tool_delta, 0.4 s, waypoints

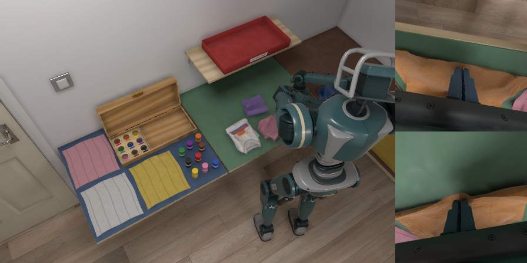R 627 1554 1184, 13 95 -27, 89 0 45, 3. L 670 1553 1094, -16 93 34, -90 0 -44, 2. Base. Camera 1570, 2 84 54, 100 -2 0

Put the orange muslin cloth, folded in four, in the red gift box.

R499501501500500500497 L501501503499500500498 B500500500
